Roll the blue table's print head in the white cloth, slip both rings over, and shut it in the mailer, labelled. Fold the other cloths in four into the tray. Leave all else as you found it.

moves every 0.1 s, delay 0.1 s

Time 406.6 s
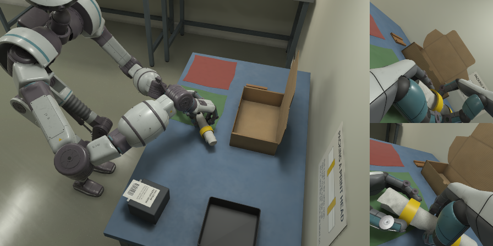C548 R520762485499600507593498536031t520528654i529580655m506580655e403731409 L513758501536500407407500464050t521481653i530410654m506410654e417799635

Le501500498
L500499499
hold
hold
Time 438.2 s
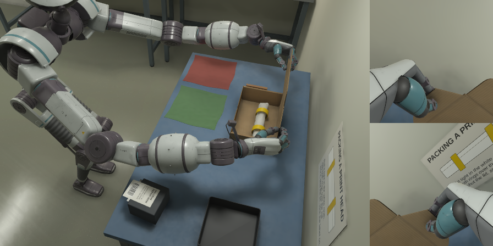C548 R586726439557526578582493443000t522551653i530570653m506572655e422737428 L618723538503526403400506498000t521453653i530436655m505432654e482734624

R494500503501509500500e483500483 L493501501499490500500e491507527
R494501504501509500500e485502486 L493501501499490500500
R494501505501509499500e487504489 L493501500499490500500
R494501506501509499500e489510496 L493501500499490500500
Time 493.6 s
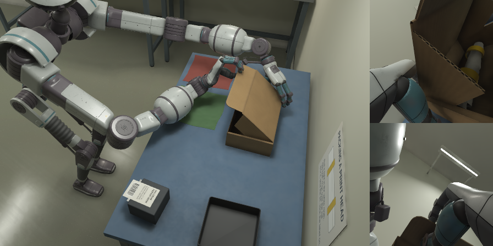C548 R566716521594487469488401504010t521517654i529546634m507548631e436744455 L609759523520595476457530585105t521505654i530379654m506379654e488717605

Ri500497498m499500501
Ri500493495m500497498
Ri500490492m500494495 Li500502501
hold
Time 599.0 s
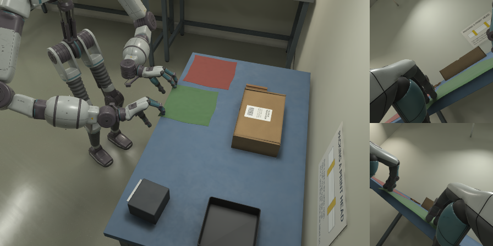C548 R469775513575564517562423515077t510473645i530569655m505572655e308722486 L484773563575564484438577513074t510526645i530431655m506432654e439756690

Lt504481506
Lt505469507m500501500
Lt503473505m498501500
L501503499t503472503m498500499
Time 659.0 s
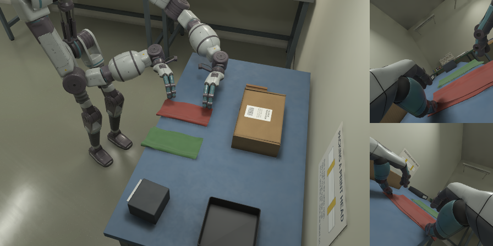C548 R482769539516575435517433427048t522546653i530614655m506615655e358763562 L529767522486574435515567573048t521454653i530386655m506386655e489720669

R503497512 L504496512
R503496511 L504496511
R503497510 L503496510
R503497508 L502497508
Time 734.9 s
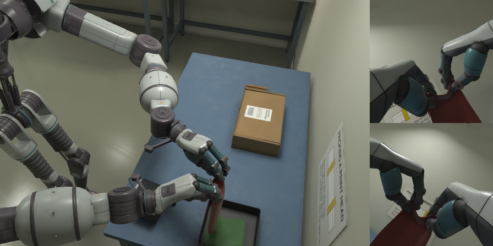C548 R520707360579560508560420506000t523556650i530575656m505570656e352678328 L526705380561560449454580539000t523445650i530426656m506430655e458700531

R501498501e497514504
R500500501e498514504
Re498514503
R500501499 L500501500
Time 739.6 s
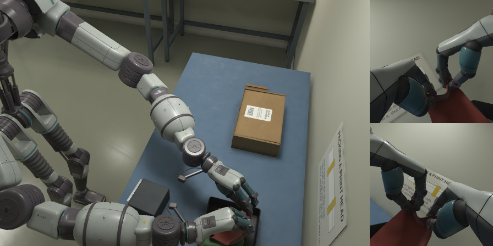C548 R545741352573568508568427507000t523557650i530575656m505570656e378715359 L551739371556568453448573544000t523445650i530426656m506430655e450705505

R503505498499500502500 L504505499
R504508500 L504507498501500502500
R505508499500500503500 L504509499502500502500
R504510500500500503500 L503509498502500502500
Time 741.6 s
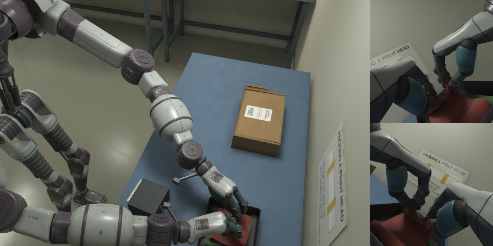C548 R536757355563578504578437506000t523557650i530575656m505570656e373701346 L543755374547578458442562552000t523445650i530426656m506430655e452703510

R490504504 L490504503501501501500
R491504503500500501500 L491504503
R493503502500500501500 L493503502
R495501502 L496502502
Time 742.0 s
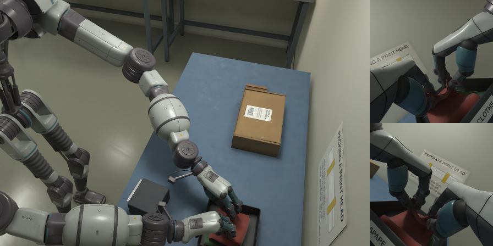C548 R533758356562578504578438505000t523557650i530575656m505570656e371698343 L539756375546579459442562553000t523445650i530426656m506430655e452704514

R497503501 L497502501
R499500500
hold
hold
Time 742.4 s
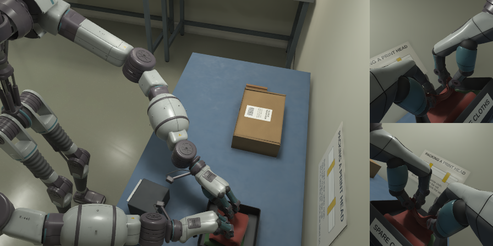C548 R531759357562579504578438506000t523557650i530575656m505570656e370697343 L538757376546579459442562553000t523445650i530426656m506430655e452705514

hold
R500498499 L500498500
R501496499 L501496499499499499500
R503492499500499499500 L503492499
R505489499500499498500 L503491498499499499500e502496499
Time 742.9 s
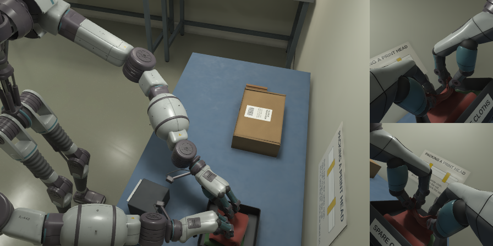C548 R532757356562579505578438506000t523557650i530575656m505570656e370697342 L538755376546578458442562552000t523445650i530426656m506430655e452705514

R505487498500499497500 L505485498499499498500e504494500
R507482497500499497500 L505483498498498498500e502496499
R506483497501498497500 L506482498498498498500e501497499
R508479496500499496500 L507480497497499497500e501496498
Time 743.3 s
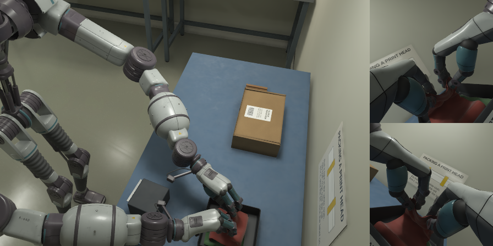C548 R534752355564576506576436507000t523557650i530575656m505570656e370701344 L540750375549577458442564550000t523445650i530426656m506430655e453703514

R507482497500499496500 L507480497498499497500e501497498
R508480496500499496500e501514509 L507481497498499497500e501498498
R508481497501499496500e502514510 L508480497497499497500e501497498
R509480497501500496500e503511509 L509481498497500497500
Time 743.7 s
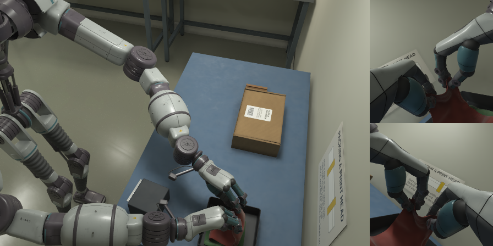C548 R537744354568573507573432508000t523557650i530575656m505570656e370706347 L543742374552573456444568547000t523445650i530426656m506430655e453702513

R509480498501500495500 L509480498497500496500
R508480498500500495500 L508481498497500496500
R508481499500501496500 L507482498497500497500
R508479497500501496500 L508480498498500497500
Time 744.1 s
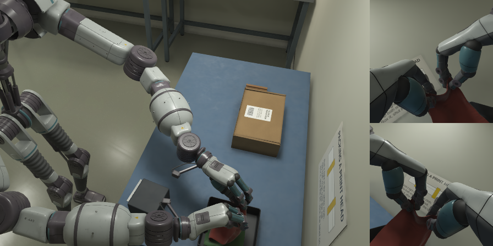C548 R541736353572569508568427508000t523557650i530575656m505570656e372709350 L547734373556569453447573544000t523445650i530426656m506430655e454701512

R508478497500500496500 L508479497498500497500
R506483498501500496500 L507482498498500497500
R507481498501500496500 L507482498497500497500
R506481498500500496500 L507480498497500497500e502494498
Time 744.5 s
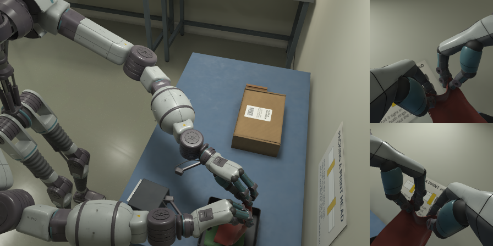C548 R544728352576565508565424507000t523557650i530575656m505570656e374710353 L550726372558565452450576542000t523445650i530426656m506430655e454700511

R506483498500500497500 L505484498498500498500e502494498
R504488499500500498500 L504487499499500498500e502495499
R503491500 L502491499499500499500
R502494499500500499500 L502493499499500499500
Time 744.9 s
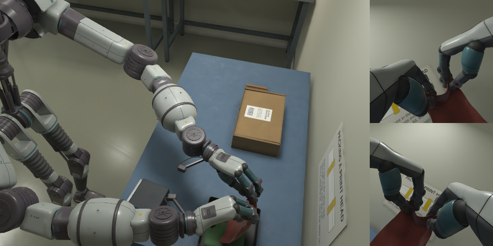C548 R546721351578562508562422507000t523557650i530575656m505570656e376710354 L552720371560562450452578540000t523445650i530426656m506430655e455698510

R501496499
hold
hold
R500499500
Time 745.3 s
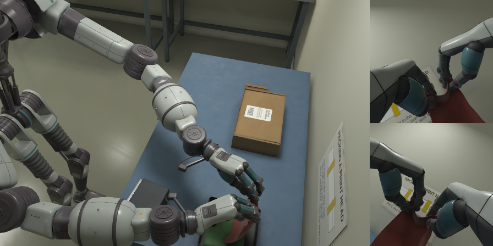C548 R546720351578562508561421507000t523557650i530575656m505570656e376710354 L552718371560562449453579540000t523445650i530426656m506430655e455698510

hold
hold
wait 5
R499498500 L499497501
R497495501 L497495501
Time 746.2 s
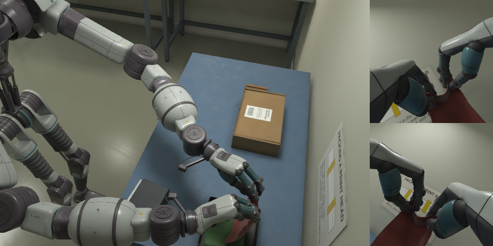C548 R546720351578562508561421507000t523557650i530575656m505570656e376710353 L552718371560562449453579540000t523445650i530426656m506430655e455698510

R494491502500499499500 L494491502500499500500
R492488503 L491489502
R489486503500498499500 L489486503499498499500
R488481503 L487484504
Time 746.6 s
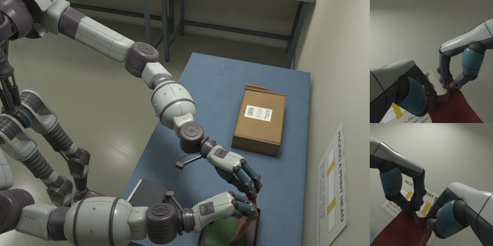C548 R544715352579561509560420508000t523557650i530575656m505570656e373707350 L549714372561561450453579538000t523445650i530426656m506430655e456697514

R486483504501498500500 L484485504500498499500
R485484503501498500500 L484485505e505494513
R482488505 L482488505500498500500e504496513
R481491506500498500500 L481491506e503499513
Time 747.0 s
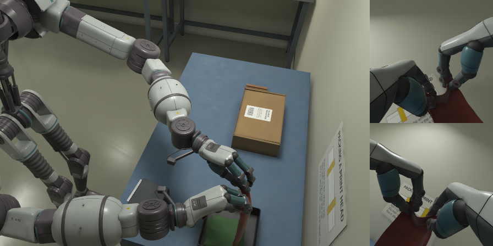C548 R538709354579560511560420508000t523557650i530575656m505570656e367701343 L543708374563560451452580537000t523445650i530426656m506430655e458695519

R480492506 L479493506500499500500e502502512
R479493507500498500500 L479492507500499500500e501502513
R479494506500498500500 L478494507500499500500e501502511
R478497507500498500500 L477495506500499500500e500503510
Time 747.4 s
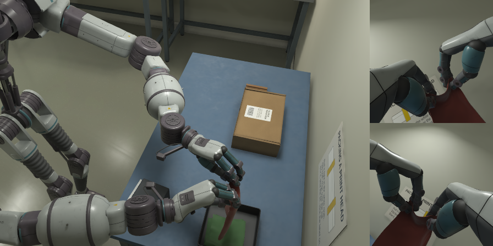C548 R529706356579560513559420510000t523557650i530575656m505570656e359696337 L534705376564560452452580536000t523445650i530426656m506430655e458696524

R478497506 L478497506500499500500e500504510
R478497506 L478497506500499500500e500504510
R478498507500499500500 L478499506e499505510
R477501508 L478500507e499506510
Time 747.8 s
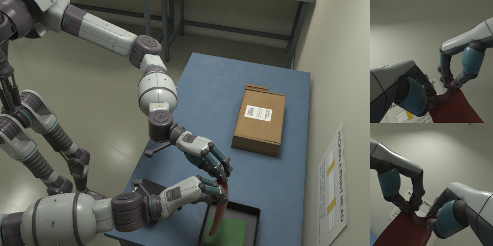C548 R521705359579560513559420510000t523557650i530575656m505570656e351690332 L525704379565560453451580535000t523445650i530426656m506430655e458698528

R478502507 L478501507e498506510
R478502506 L478503507e498506509
R480505506 L480505506e497507507
R482507506 L482508505e497508507
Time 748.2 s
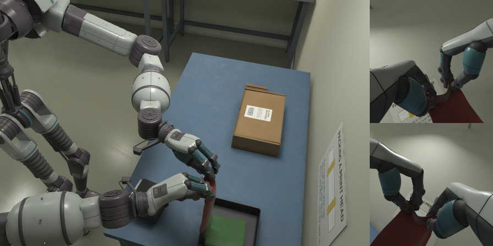C548 R512706361579560513559420511000t523557650i530575656m505570656e343687328 L516705382565560453451580535000t523445650i530426656m506430655e457701532

R486510505 L486509504e497508505
R490509504 L490510503e497507504
R493509502 L494509502
R496507501 L496508501
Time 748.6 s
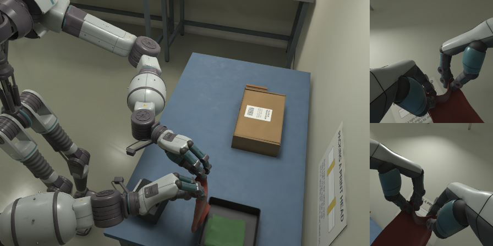C548 R507710363579560514559420511000t523557650i530575656m505570656e339689328 L512709383565560453451580535000t523445650i530426656m506430655e456704534

R498504500
R500501500
hold
hold
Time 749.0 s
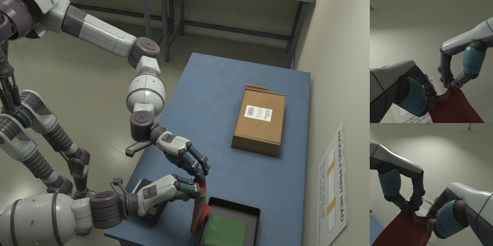C548 R507711363579560514559420511000t523557650i530575656m505570656e338690328 L511709383565560453451580535000t523445650i530426656m506430655e455705534

hold
hold
hold
hold
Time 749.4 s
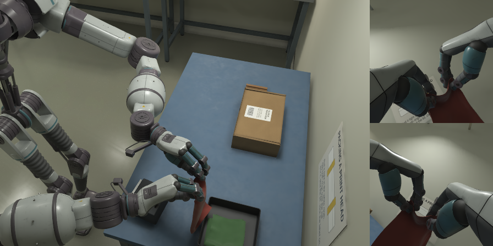C548 R507711363579560514559420511000t523557650i530575656m505570656e338690328 L511710383565560453451580535000t523445650i530426656m506430655e455705534

hold
R499499500 L499499500
R498497501 L498497501
R496494502 L496493501
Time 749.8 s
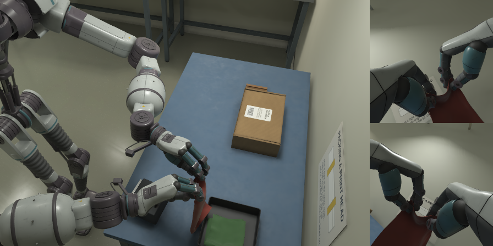C548 R506710363579560514559420511000t523557650i530575656m505570656e338689328 L511709383565560453451580535000t523445650i530426656m506430655e455705534

R494492502500501500500 L495491502500501500500
R493492503 L494490502
R494492502 L495491502500501500500
R495494502 L496493501
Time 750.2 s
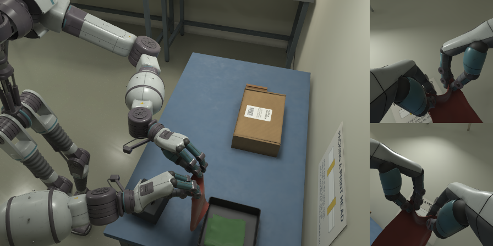C548 R504707364579560513559420510000t523557650i530575656m505570656e337683326 L509706384564560452452580536000t523445650i530426656m506430655e456703535

R497496500500501500500 L498495501
hold
R500498500
hold
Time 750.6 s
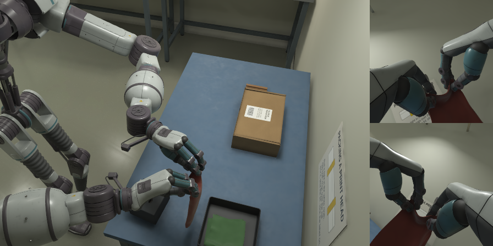C548 R503706364579560512559420510000t523557650i530575656m505570656e336681325 L508704384564560452452580536000t523445650i530426656m506430655e456703535

hold
R500500500
hold
hold
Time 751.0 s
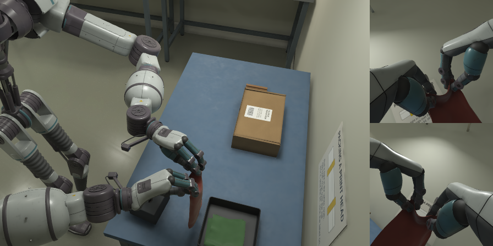C548 R503706364579560512559420510000t523557650i530575656m505570656e336681325 L508704384564560452452580536000t523445650i530426656m506430655e456703535

hold
hold
hold
hold
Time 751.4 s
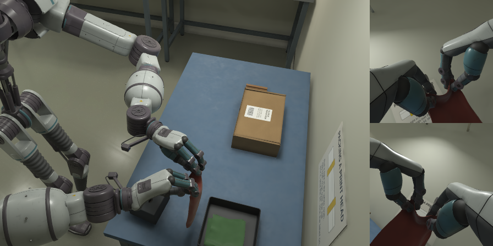C548 R503706364579560512559420510000t523557650i530575656m505570656e336681325 L508704384564560452452580536000t523445650i530426656m506430655e456703535

hold
hold
hold
R501501500 L501501500
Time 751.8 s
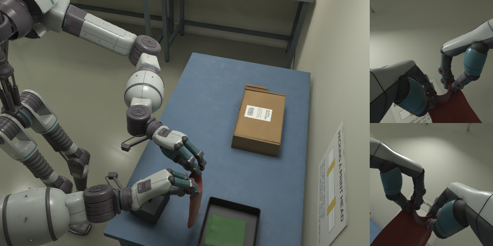C548 R503706364579560512559420510000t523557650i530575656m505570656e336681325 L508704384564560452452580536000t523445650i530426656m506430655e456703535

R502502499 L502502499
R504503498 L504503499e501497499
R506505498 L506504498
R509506498 L509505498
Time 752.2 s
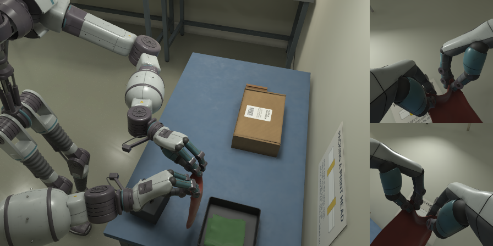C548 R505707364579560512559420510000t523557650i530575656m505570656e337682326 L510705384564560452452580536000t523445650i530426656m506430655e456702535

R510507498 L510509497
R512507497e509511505 L511507496
R512506495e510511505 L512506496
R513505496e511512506 L512505496
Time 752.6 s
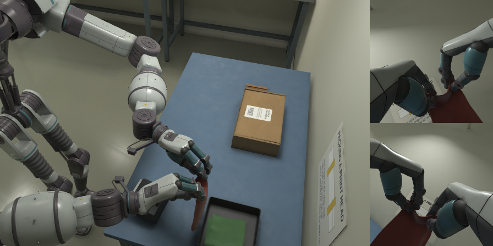C548 R509710363579560512559420510000t523557650i530575656m505570656e341687328 L514708382564560452452580536000t523445650i530426656m506430655e456703533

R513504496e510513507 L513505497
R514502496e511513508 L513502496
R513504496e511513508 L514503496
R514504496e511514508 L514505496
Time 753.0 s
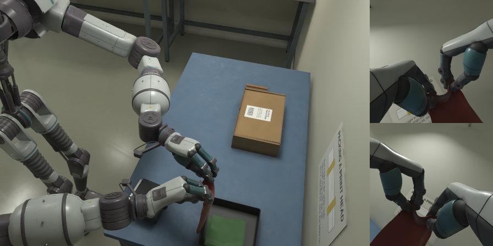C548 R514711361579560512559420510000t523557650i530575656m505570656e345692331 L519710381564560452452580536000t523445650i530426656m506430655e456703531

R514503496e512514509 L514504496
R514503495e512514509 L513503496
R513503496e512514510 L513503496
R513505497e512515511 L513505496
